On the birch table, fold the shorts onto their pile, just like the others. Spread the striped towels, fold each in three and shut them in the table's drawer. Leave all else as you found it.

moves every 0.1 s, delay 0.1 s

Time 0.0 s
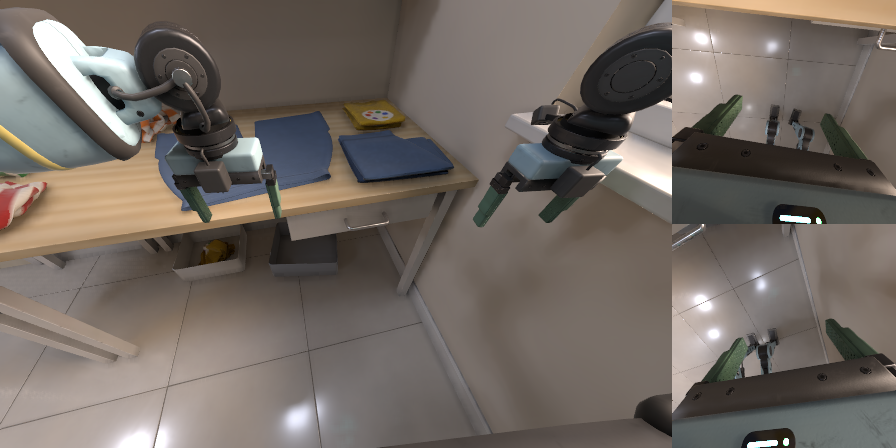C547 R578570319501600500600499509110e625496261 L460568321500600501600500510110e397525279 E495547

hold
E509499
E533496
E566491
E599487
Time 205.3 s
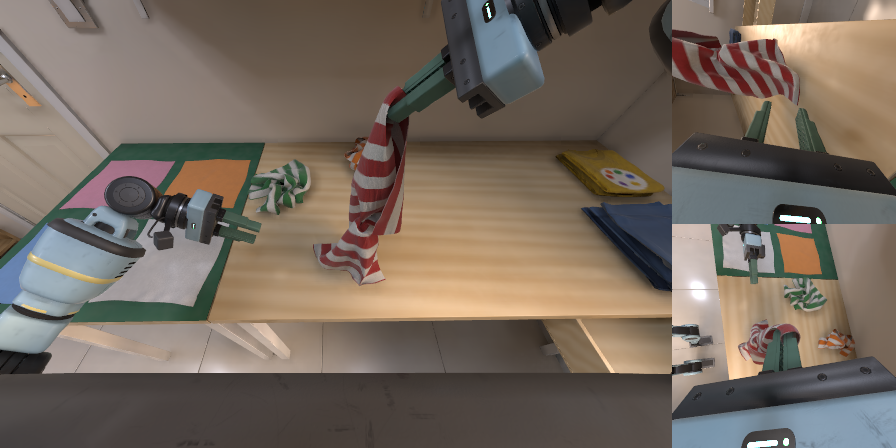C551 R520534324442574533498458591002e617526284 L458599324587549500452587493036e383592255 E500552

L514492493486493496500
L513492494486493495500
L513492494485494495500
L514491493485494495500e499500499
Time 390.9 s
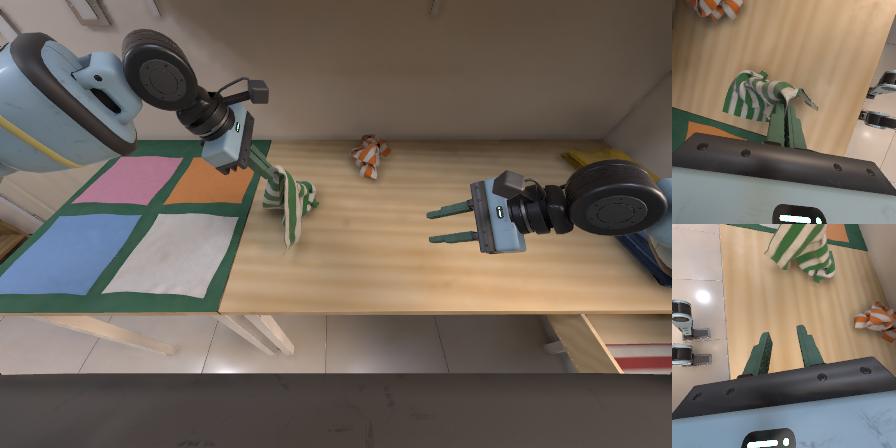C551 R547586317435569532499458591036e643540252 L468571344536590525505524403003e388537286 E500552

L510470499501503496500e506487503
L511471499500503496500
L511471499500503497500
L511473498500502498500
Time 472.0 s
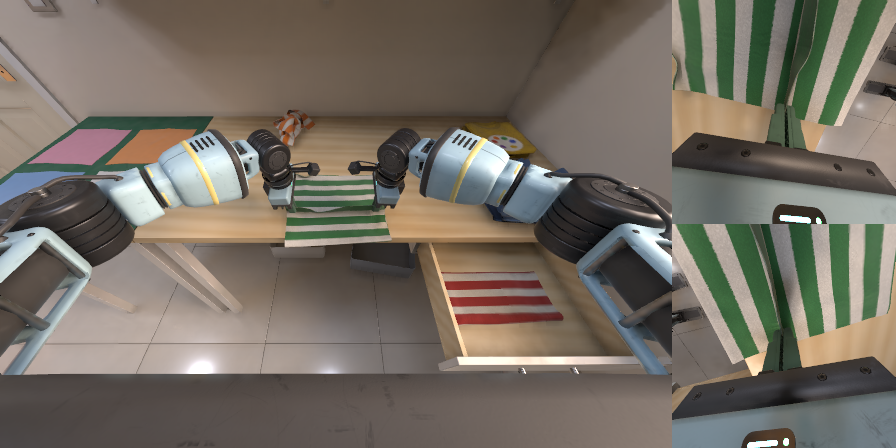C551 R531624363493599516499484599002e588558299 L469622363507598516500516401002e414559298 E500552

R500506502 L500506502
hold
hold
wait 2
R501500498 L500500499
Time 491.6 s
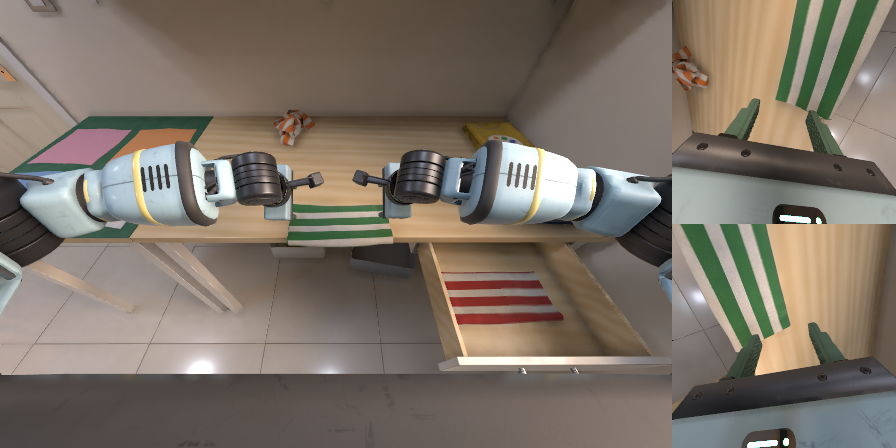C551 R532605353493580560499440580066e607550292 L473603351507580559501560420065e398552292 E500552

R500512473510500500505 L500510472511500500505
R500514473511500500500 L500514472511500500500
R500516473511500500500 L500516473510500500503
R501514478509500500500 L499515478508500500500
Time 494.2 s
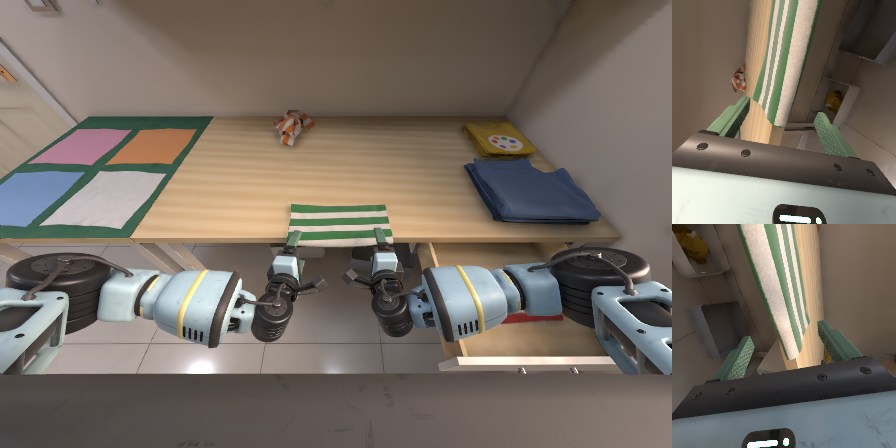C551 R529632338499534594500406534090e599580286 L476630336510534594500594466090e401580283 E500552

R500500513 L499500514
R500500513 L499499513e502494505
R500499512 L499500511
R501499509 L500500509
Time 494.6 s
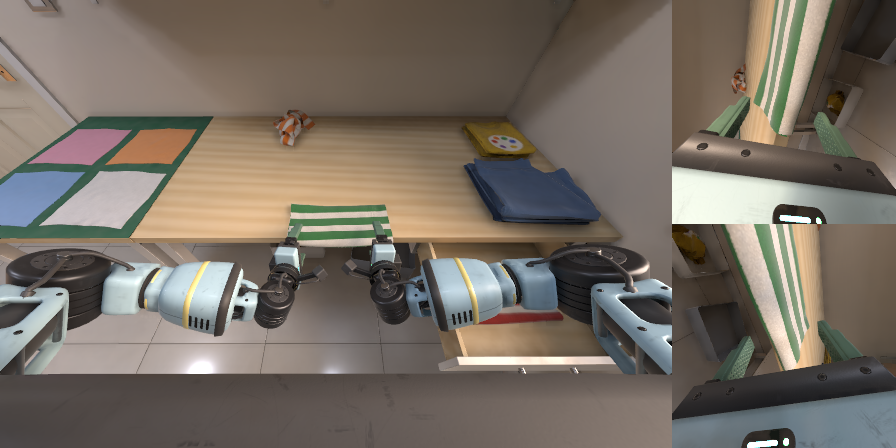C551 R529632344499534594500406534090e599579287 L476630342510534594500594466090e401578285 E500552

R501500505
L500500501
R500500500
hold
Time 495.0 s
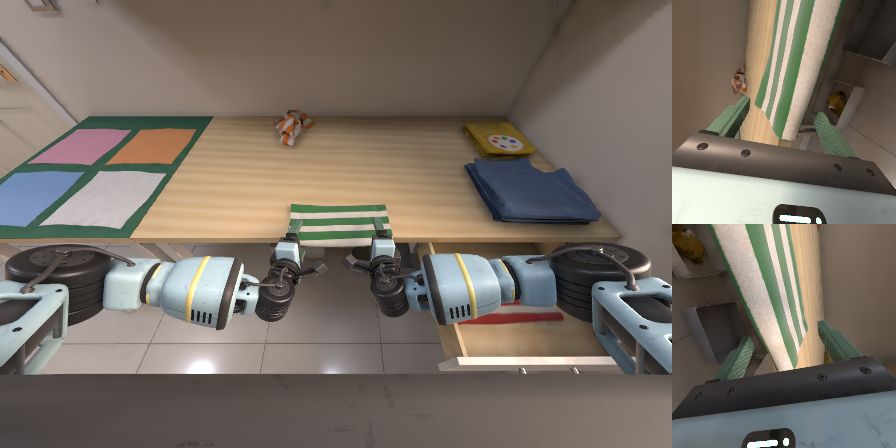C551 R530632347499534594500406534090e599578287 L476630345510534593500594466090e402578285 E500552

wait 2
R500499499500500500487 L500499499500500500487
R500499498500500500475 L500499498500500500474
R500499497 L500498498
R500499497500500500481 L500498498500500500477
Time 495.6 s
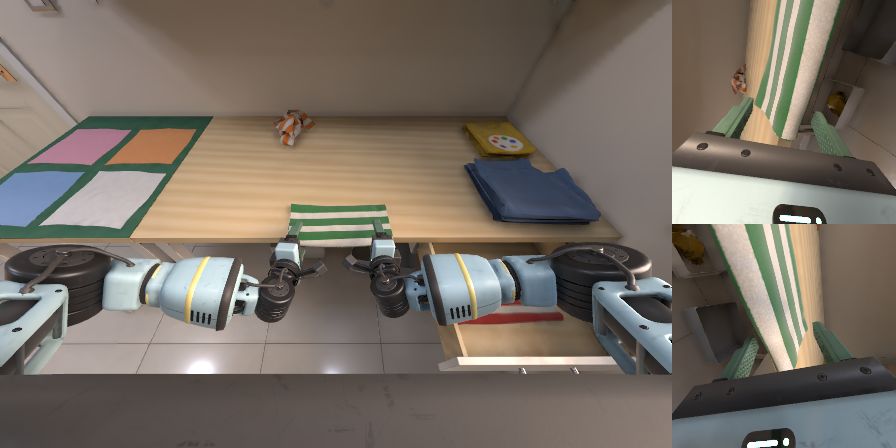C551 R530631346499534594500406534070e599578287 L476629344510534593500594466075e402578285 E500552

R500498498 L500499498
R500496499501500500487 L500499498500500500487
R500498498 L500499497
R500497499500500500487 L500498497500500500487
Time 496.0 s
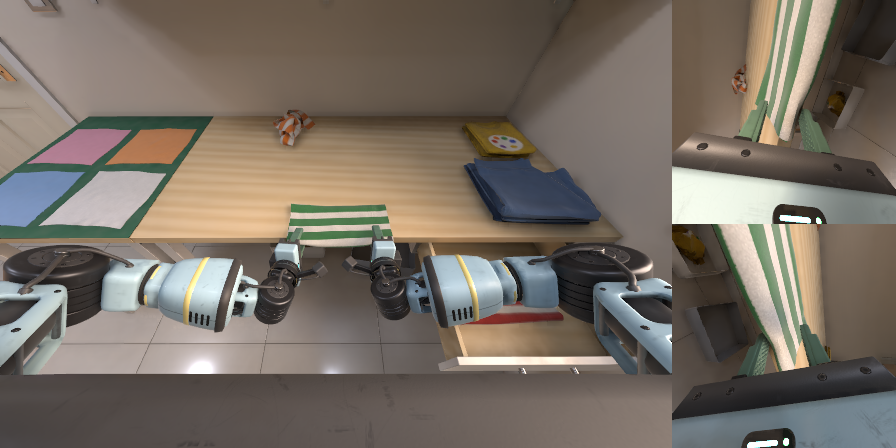C551 R530631345499534594500406534039e599578287 L476629343510534593500594466039e401578285 E500552

R500499498 L500498498
R501497499501501500487e499497502 L500498498500500500487
R501498498 L500499498
R500497499500500500493 L500499498500500500494
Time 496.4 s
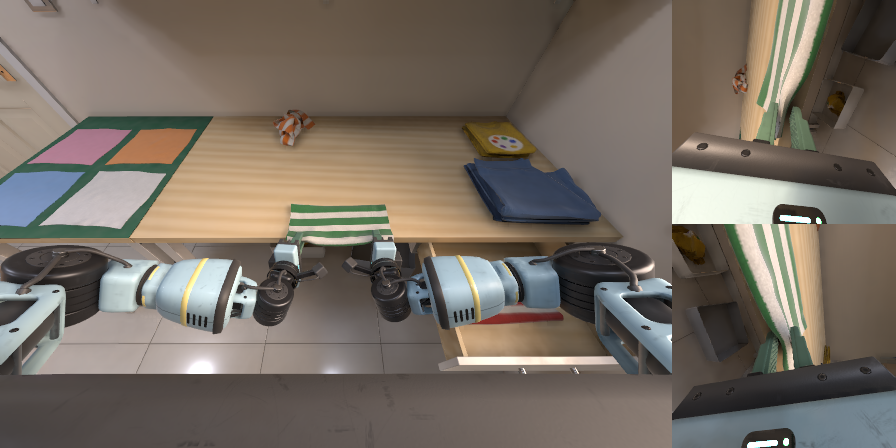C551 R530631344500535594500406535014e599578287 L476628342510534593500594466013e401577285 E500552

R500499498500500500493 L500499497500500500494
R500500497
L499499499
hold
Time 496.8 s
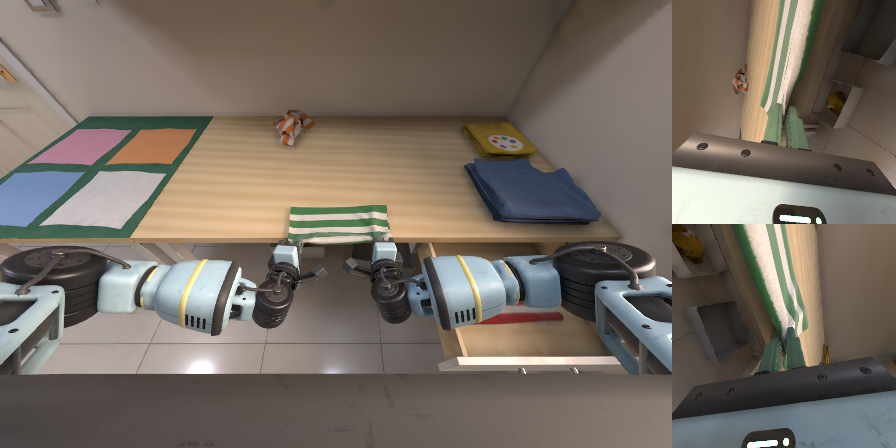C551 R530630343500534594500406534009e599578287 L476628341510534593500594466008e401578284 E500552

R500500500 L500500500
hold
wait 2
R500495499497500500500 L500495499497500500500
R500490498494500500500 L500490497494500500500
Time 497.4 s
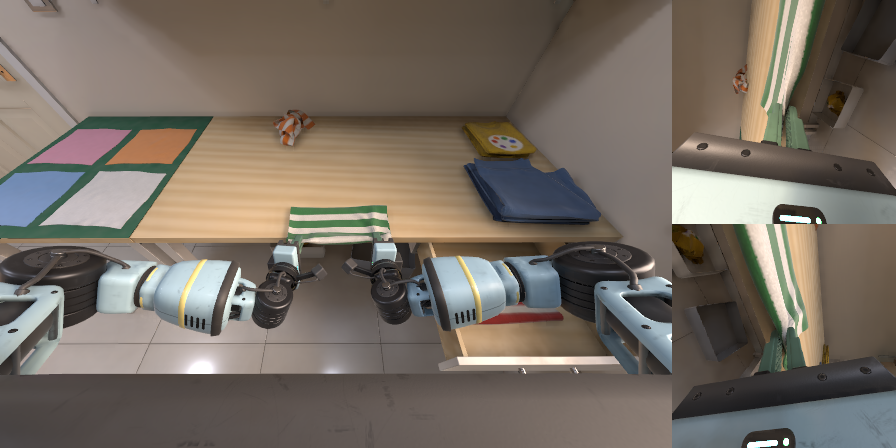C551 R530630343500534594500406534009e599578287 L476628341510534593500594466008e400578284 E500552

R500484496491500500500 L500485497491500500500
R500481495488500500500 L500483496488500500500e494480506
R500479496488499500500 L500480496488500500500e494477507
R500480496488500500500 L500481496488500500500e495478505
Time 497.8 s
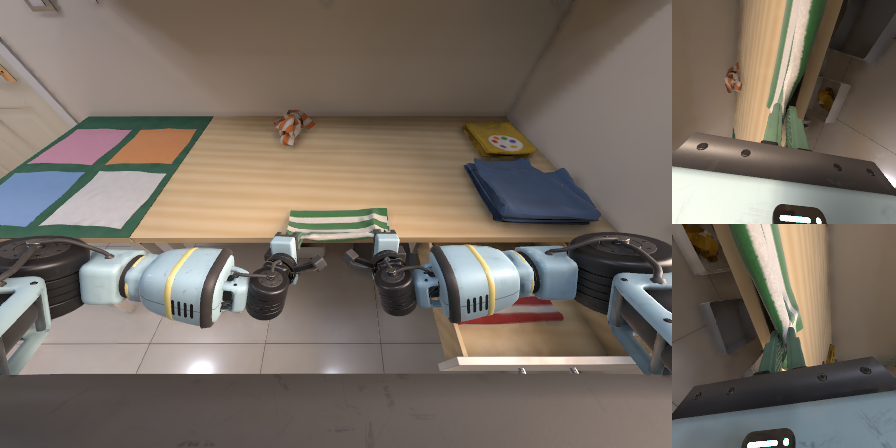C551 R530623341500546589500411546009e602572289 L476621340510546588500589454008e398571286 E500552

R500480496487500500500 L500480496487499500500
R500479497487500500500 L499479497487500500500
R501480496487500500500 L499480497487500500500
R500479496487500500500e502478505 L500479497487500500500
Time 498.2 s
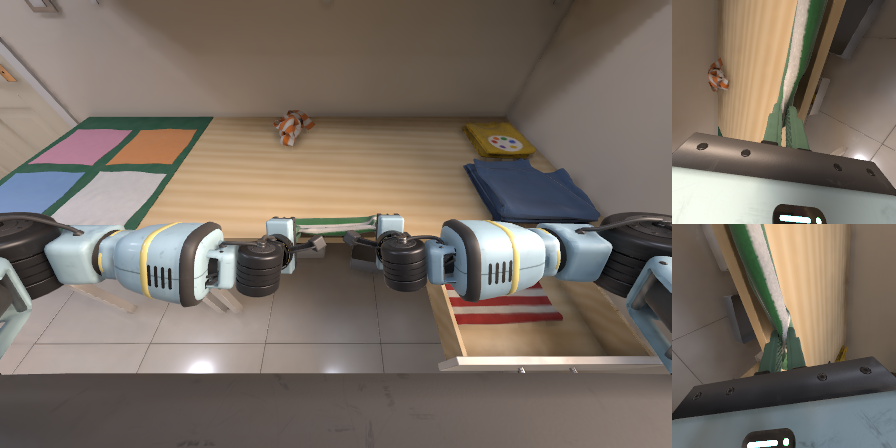C551 R530613340500564577500423564009e605562291 L475612338510564577500577436007e395560289 E500552

R500479496487500499495e501477506 L500479497487500500500
R500479497487500499500 L500479497487500500500
R500479497488500500500 L500479497487500501500
R500478497488500500500 L500478498488500501500
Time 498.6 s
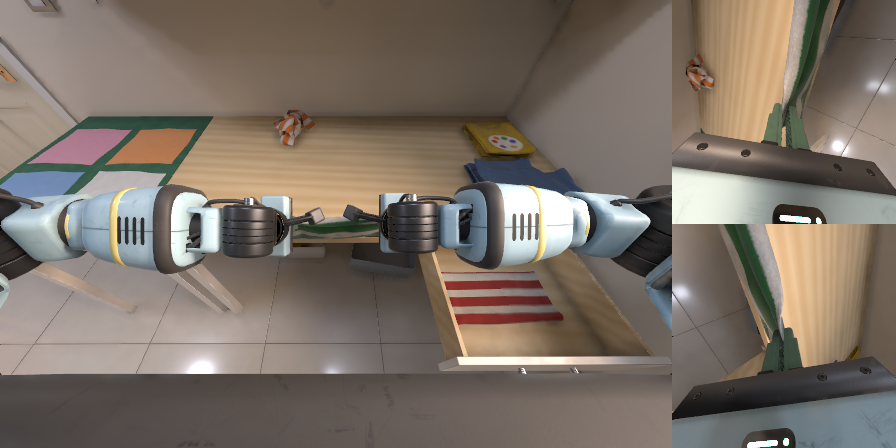C551 R530605338500576565499436576003e605554292 L476603336511576564501565424007e395553290 E500552

R500479497488500500500 L500479497488500500500e502479503
R500479498488500500500 L500480497488500500500
R500483498490500500500 L500482498490500500500
R500487498493500500500 L500487499493500500500
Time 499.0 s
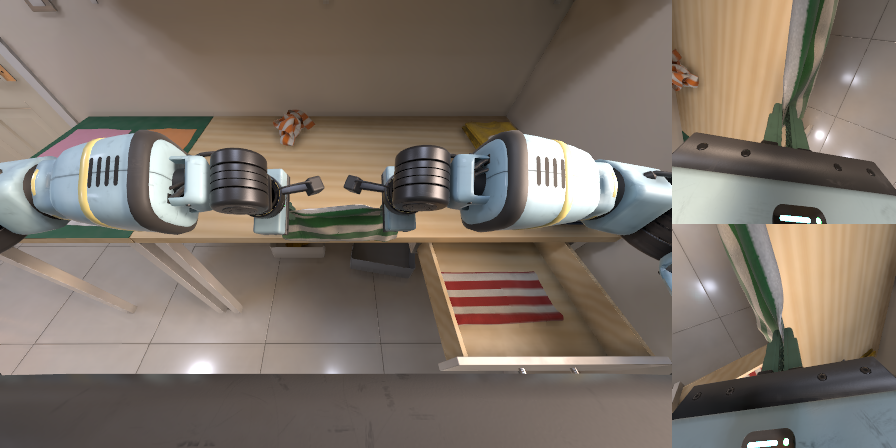C551 R530595337500587550499450587003e605547294 L476593335510586550500550413007e395544291 E500552

R500493499496500500500 L500493499496500500500
R500498500
hold
hold
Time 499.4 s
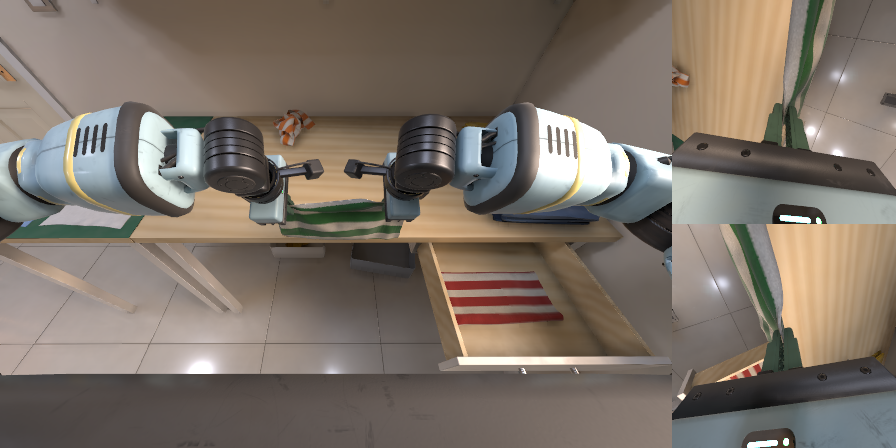C551 R530591337500590544499456590003e604545294 L476590335510589544500544410007e396542291 E500552

hold
B500499498
B501494491
B502487480
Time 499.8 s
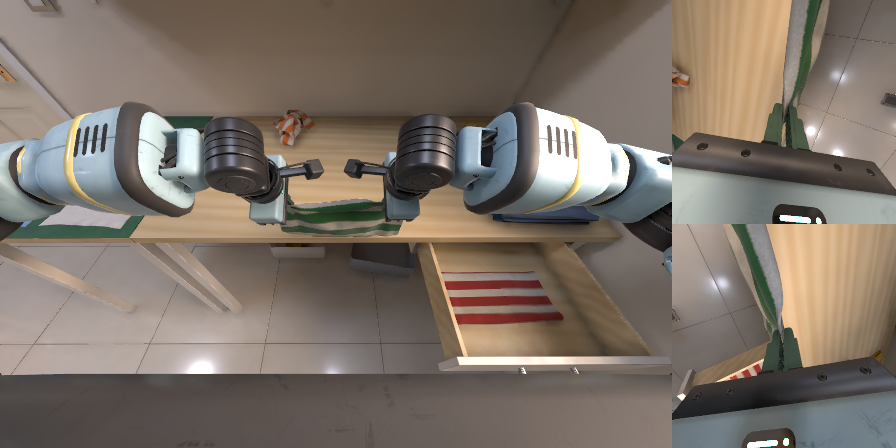C551 R530591337500590544499456590003e604545294 L476590335510589544500544410007e396542291 E500552

B502481468
B502475459
B502470453
B502468449
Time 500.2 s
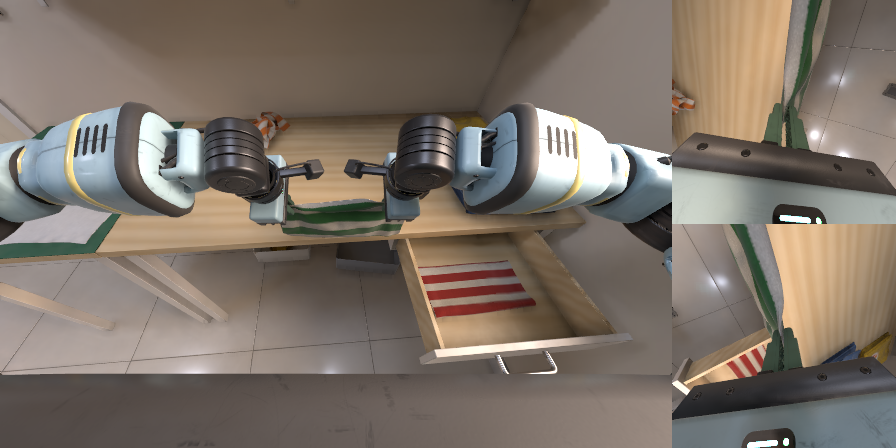C551 R530592337500590544499456590003e605545294 L476590335511589544500544410007e396542291 E500552

B502467447
B502468447
B502470450
B502474456
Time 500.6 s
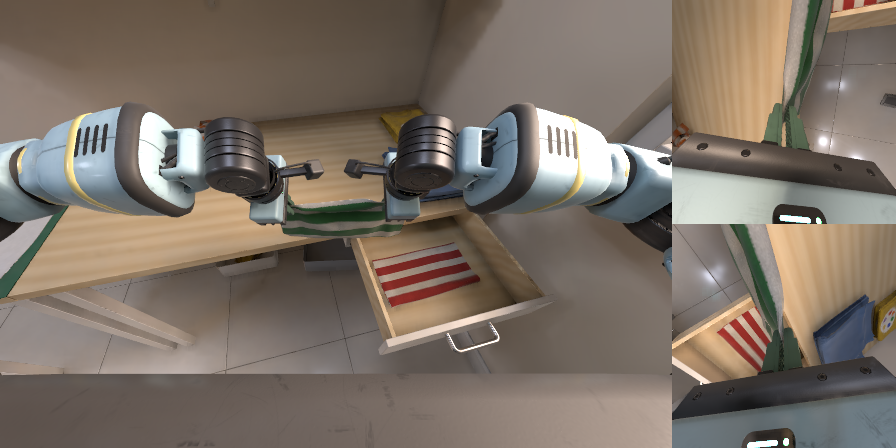C551 R530592337500590544499456590003e604545294 L476590335510589544500544410007e396542291 E500552

B502479465
B502484475
B501491485
hold
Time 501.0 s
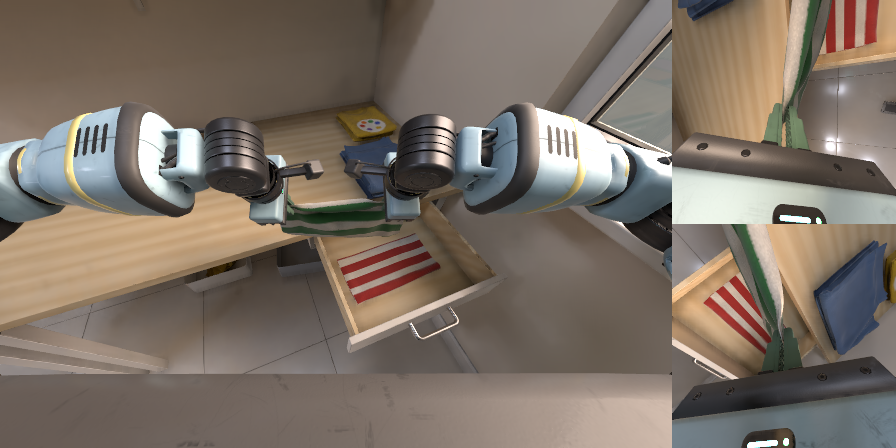C551 R530592337500590544499456590003e604545294 L476590335510589544501544410007e396542291 E500552

hold
hold
hold
hold
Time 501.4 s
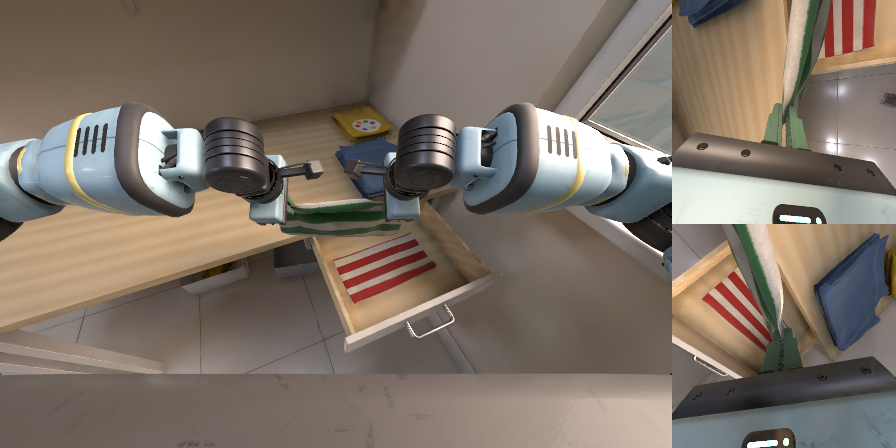C551 R530591337500590544499456590003e605545294 L476590335510589544501544410007e396542292 E500552

hold
hold
hold
hold
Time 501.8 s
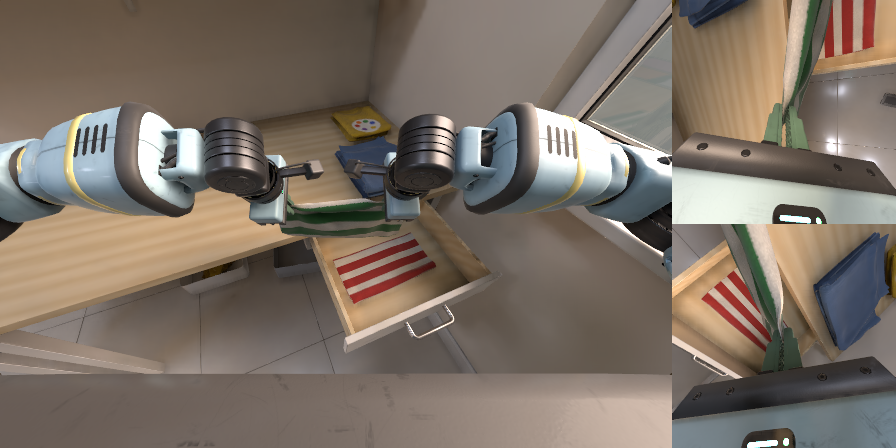C551 R530592337500590544499456590003e604545294 L476590335510589544501544410007e396542291 E500552

R507500505500499500500 L508500501500499500500
R515500510500497500500 L517500501500497500500
R522501515500495501500 L525501502500495500500
R526502518500494501500 L529502502500494500500
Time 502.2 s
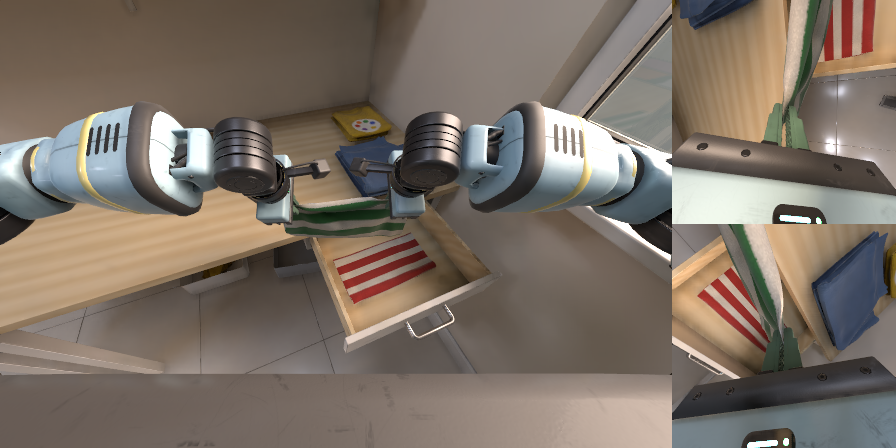C551 R533592339499590544497456590003e607545293 L479590335510589544502544410007e400542293 E500552

R526503519500494500500 L530503502500494500500
R525503518500494500500 L529504502500494500500
R524504517500494500500 L527505502500494500500
R522505516500494500500 L525505502500494501500e531500508
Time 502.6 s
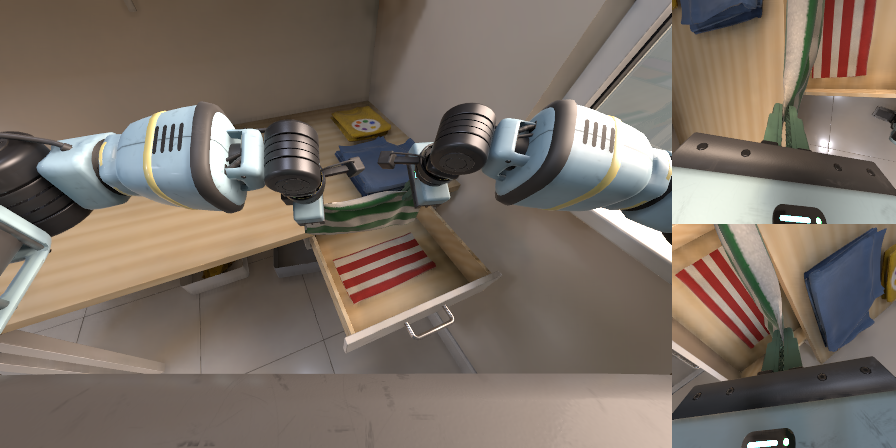C551 R544593347495590543489456589003e615546287 L492591336506589544511544411007e414543299 E500552

R520506515501494500500 L523506503500494500500e528499506
R519506514501494500500 L521506503500493500500
R516507512500494500500 L518508502500493500500
R514507511500494500500 L516508502501494500500
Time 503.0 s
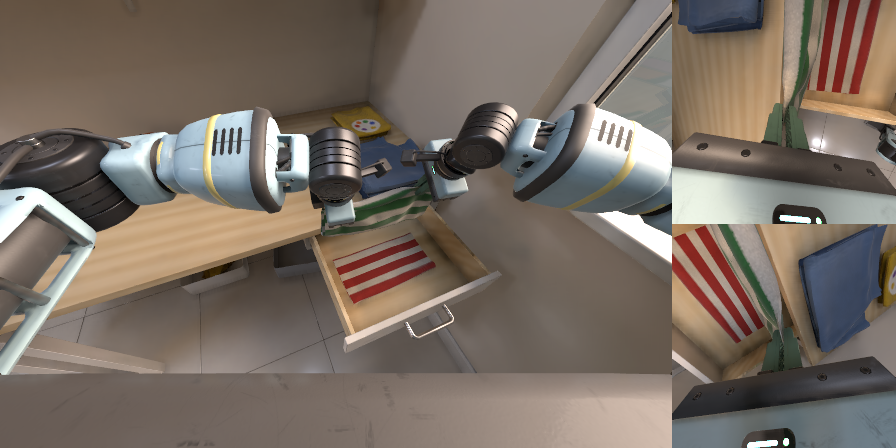C551 R554596355490590543480456587003e620548283 L504595338500590544521543412007e429545303 E500552

R511508510500493500500 L513508501501494500500
R508509509500493500500 L510508501500494500500
R505509507500494500500 L506509501500494500500
R502509505500495500500 L503510501500494500500
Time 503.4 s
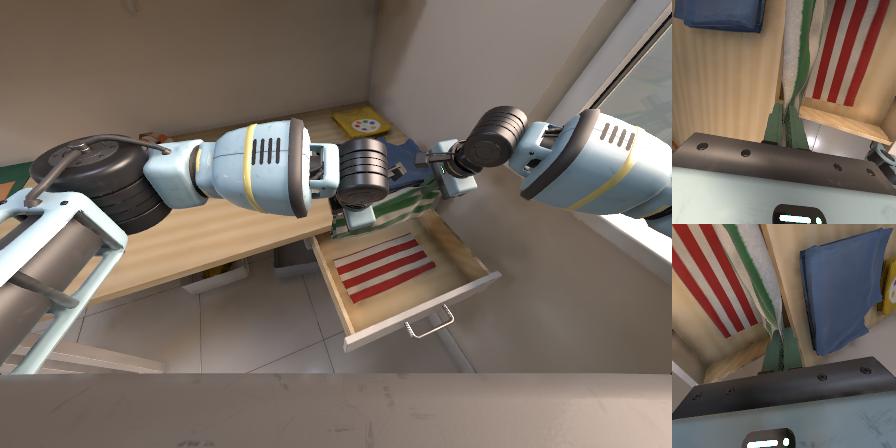C551 R559600358486590542472456585003e621549282 L509598338496589545528544415007e435546303 E500552

R500511504500497500500 L502512500
R499514504 L500514500
R499517504501499500500e498504502 L500517501
R499520503 L499519502501500500500
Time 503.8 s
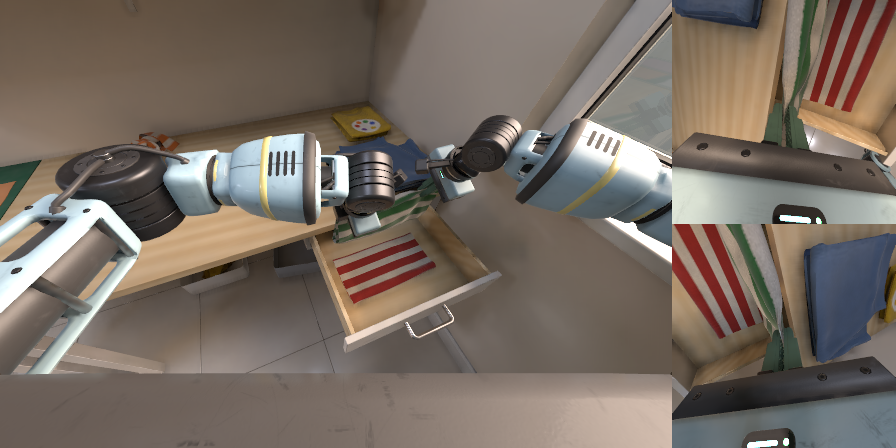C551 R559605360484590541468456584003e620551282 L510603339494589545532544416007e437549303 E500552

R499522503 L499523502
R499524503 L499525502e502510498
R500528502501500500500 L499527502
R500528501 L499527503
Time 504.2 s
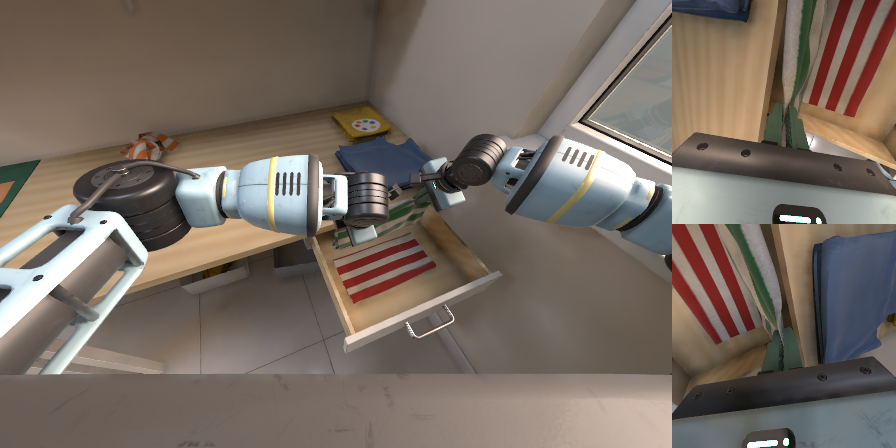C551 R559614362484590541467456583003e619554283 L509613340493589545532545417007e438554302 E500552

R499524501 L499524502
R499516501 L499517502501500500500
R500509500 L499509501
hold
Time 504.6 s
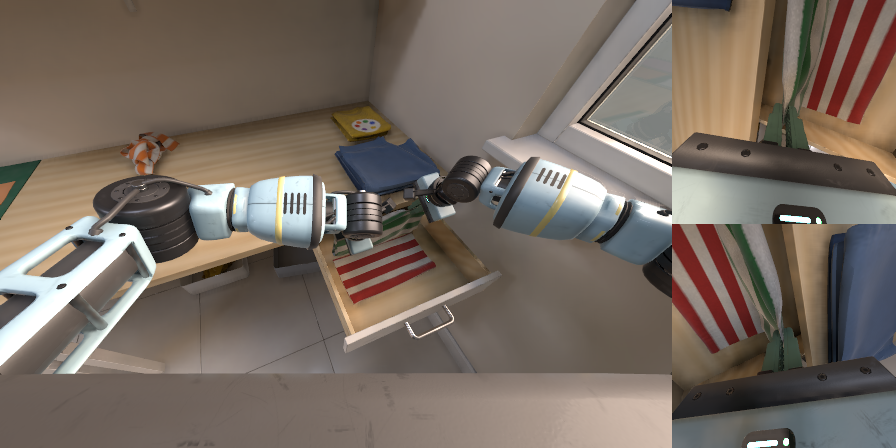C551 R558625362484589542467455583003e617560283 L509624341493589546532546417007e439560301 E500552

R500500500 L500500500
hold
hold
hold
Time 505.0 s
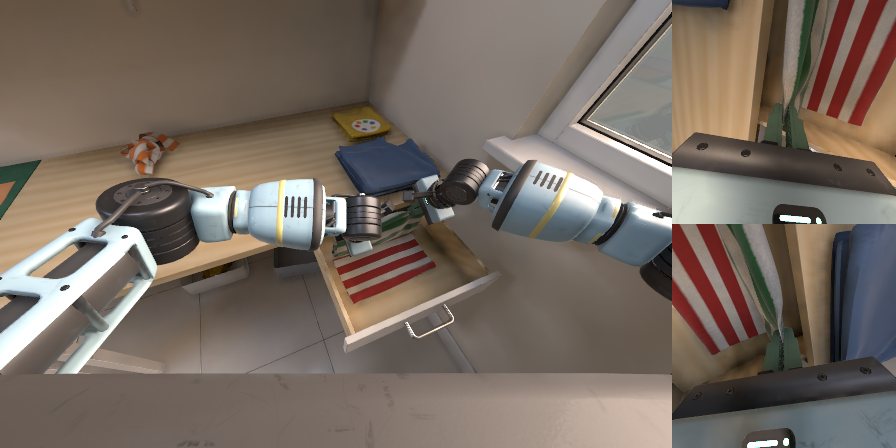C551 R558626362484589542467455583003e617560283 L509624341494589546532546417007e439560301 E500552

hold
R500499499
hold
hold
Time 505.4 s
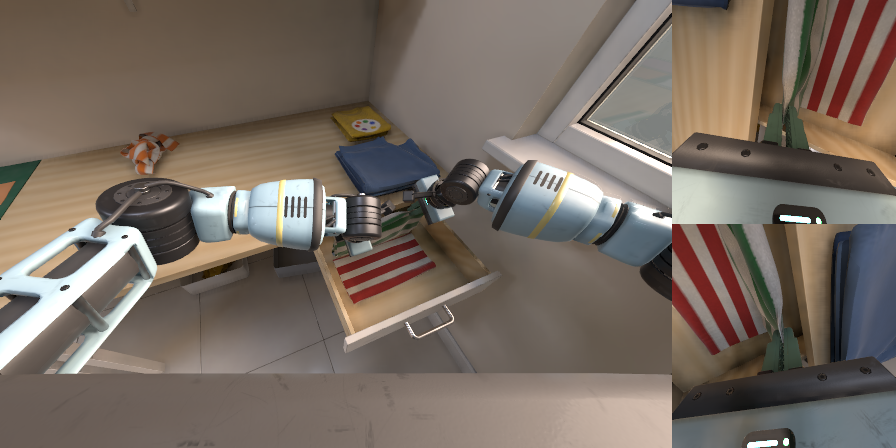C551 R558625362484589542467455583003e617560283 L509624341494589546532546417007e439560301 E500552

hold
hold
R499503503 L499503503
R498507506501500501500 L498507506
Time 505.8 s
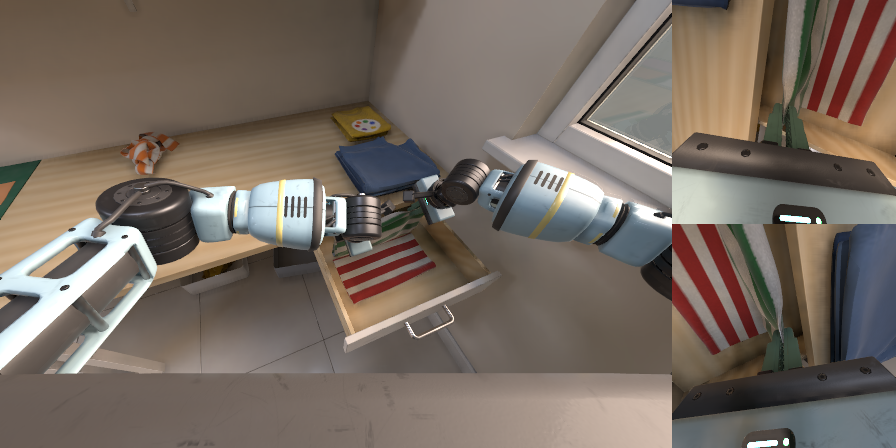C551 R558626362484589542467455583003e617560283 L508624342494589546532546417007e439561301 E500552

R497511507 L497511506501499501500
R498512505501500500500 L498512505
R500512500501500500500 L500512500501500500500
R502511495 L502511495
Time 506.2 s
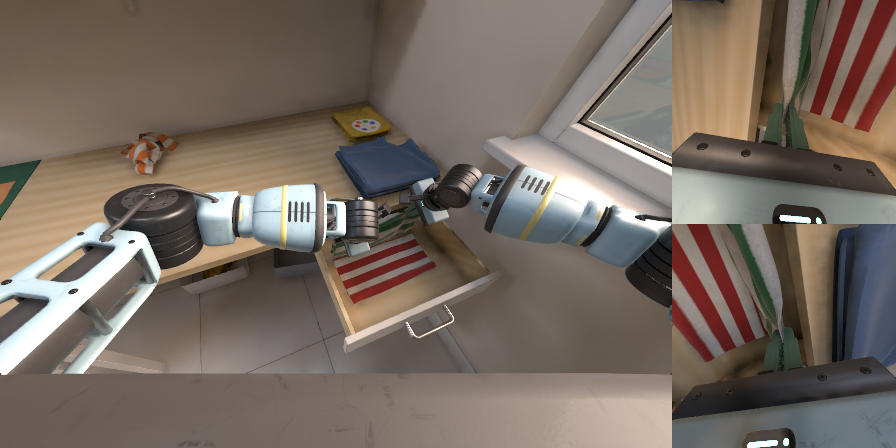C551 R557630364483589543467453582003e615562284 L508629343492588547532547418007e439563301 E500552

R504511491 L504510491
R505511489 L504510489
R505510488 L504510488e504503499
R504509488 L504509488
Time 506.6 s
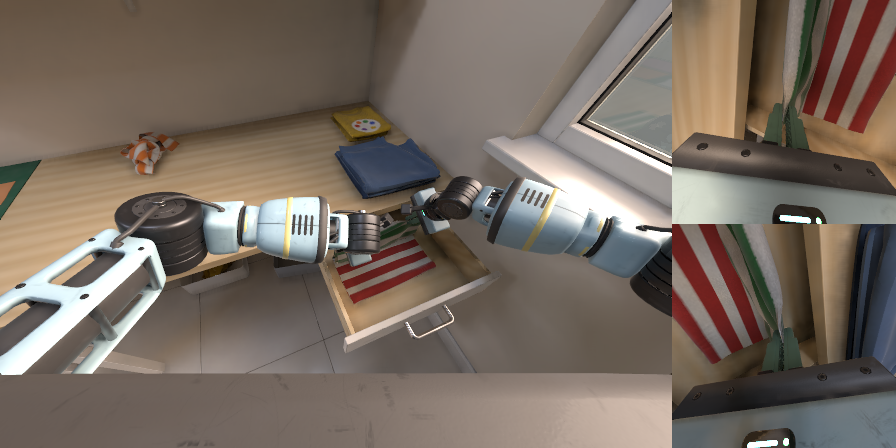C551 R559636360483588544468453582003e618565281 L509634339493588547532547418007e441566300 E500552

R504509488 L505508488
R504509489 L505510488
R505510489499500500500 L504509489499500500500
R505510489 L504510489
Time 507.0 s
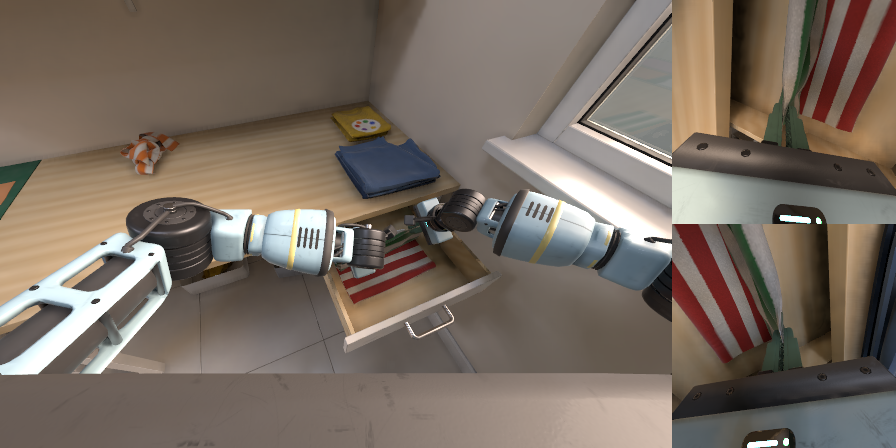C551 R561639355483588544468453582003e620566278 L511638334493588547532547418007e442568299 E500552

R504511489498500499500 L504511489498500499500
R504511489497500499500 L504511489497500498500
R504512490497500499500e502500499 L504511489497500499500
R504512490497500498500 L504512489497500499500
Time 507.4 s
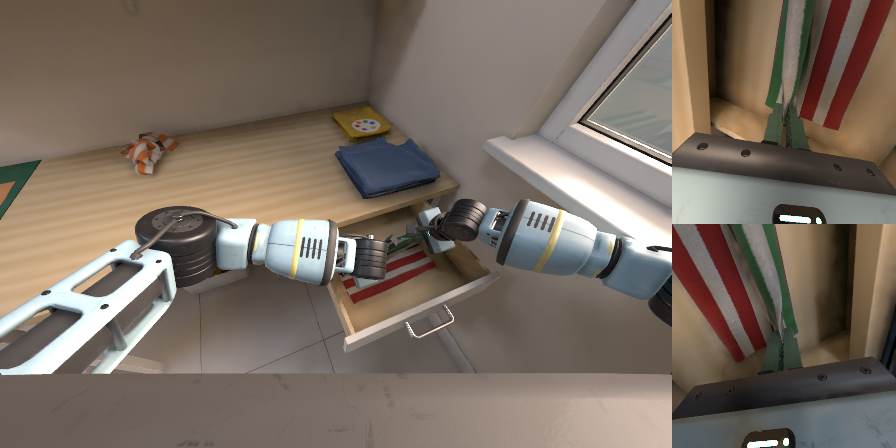C551 R563644350484590540467457584003e622567276 L513643329494590544533543416007e444572297 E500552

R504512490496500498500 L504512490496500499500
R504512490495500498500 L503511491496500498500
R504513490495500498500 L504513490495500498500
R504513491495500498500 L504513490494500498500
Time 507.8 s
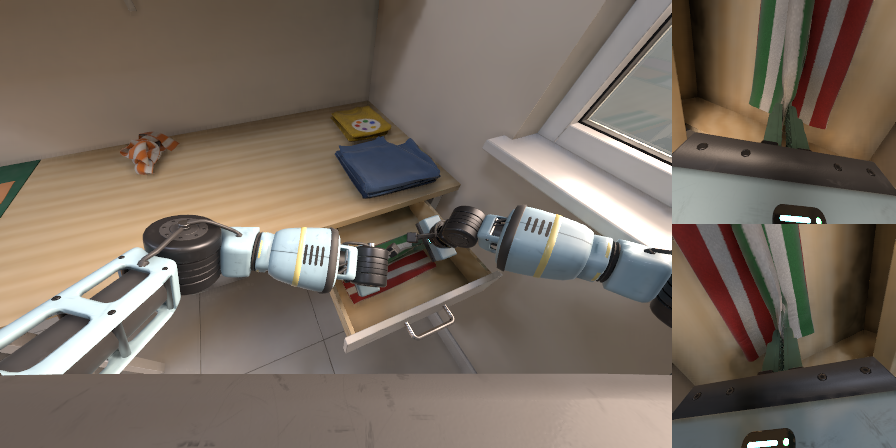C551 R565649346486593535466462586003e622568276 L515648325496592539534538414007e444574296 E500552

R504513491493500498500 L504513490493500497500e501505497
R504513491493500497500 L503512491493499497500
R503511492494500497500 L502511492494499498500
R502508493495499498500 L502509493495500498500
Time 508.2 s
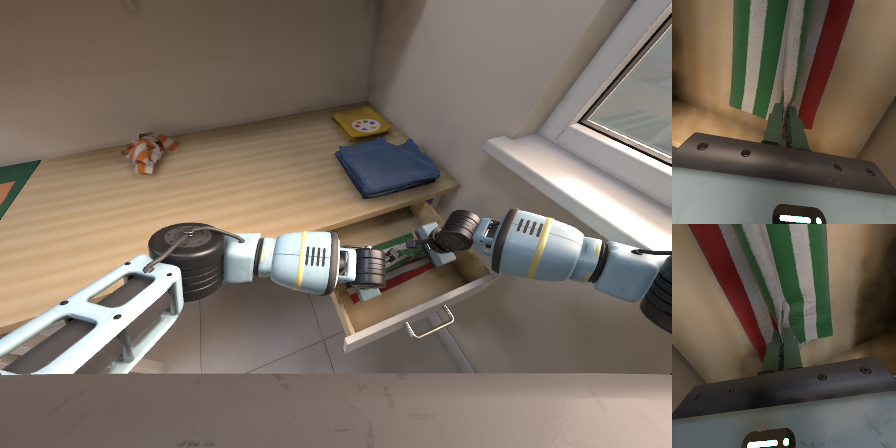C551 R566655342490596526465472589003e620569277 L516654321499595530535528411007e445577295 E500552

R501504497497500499500
L500501500499500499500
R500500500499500500500 L500500500
hold
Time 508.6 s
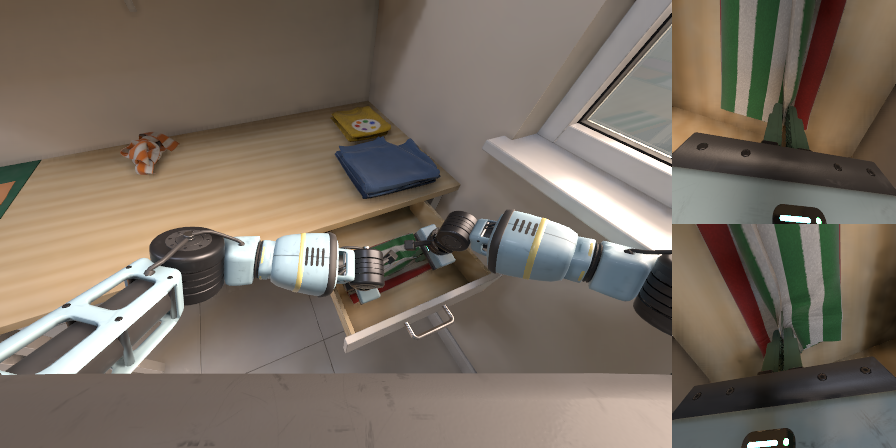C551 R567657340491597523465476590003e619570277 L517655320501596526536524410007e444579294 E500552

hold
R501500499500500499510 L501500499499500500504
R501500497499500499516 L501501497498500500512
R502501496498500499500 L502501495498500499500
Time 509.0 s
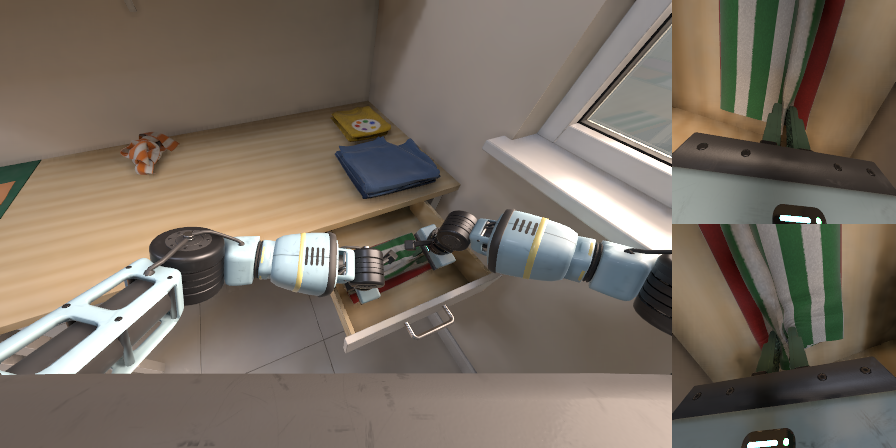C551 R567657340492597522465477591019e619570277 L517655319501597525536523409019e444579294 E500552

R502501495497500499513 L502501494497500499513
R502501493497500499500 L502501494497500499500
R503500493497500499512 L503501494497500499512
R503500493497500499500 L503501493497500499500
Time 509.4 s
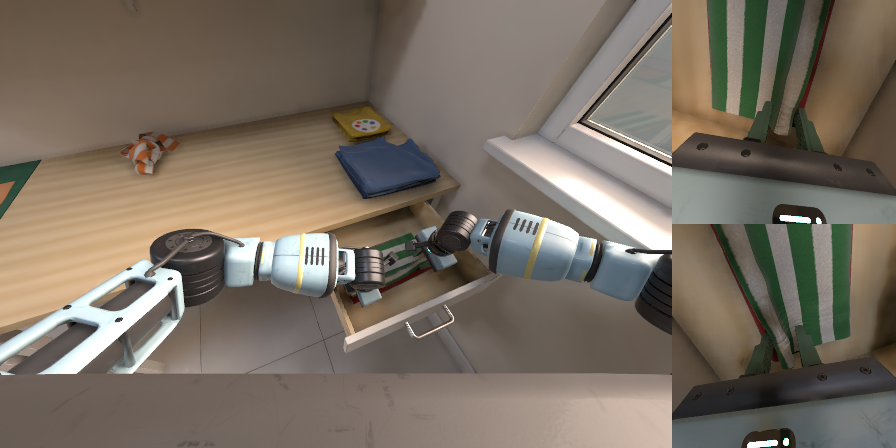C551 R568657337493598518464481591039e619570277 L518656317503598521536519409039e444580294 E500552

R503500493497500499500 L503501492497500499500
R503501491496500498500 L503500491496500498500
R504501490495500498500 L504500490495500498500
R504501488494500498500 L505500488495500498500
